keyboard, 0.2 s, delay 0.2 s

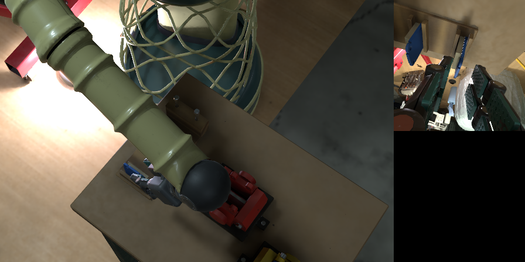R -100 1105 383, -47 81 35, -60 0 -80, 30. Camera 1226, -1 92 40, 100 1 0

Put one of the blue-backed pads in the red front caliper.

> a1 f1 w1 x4
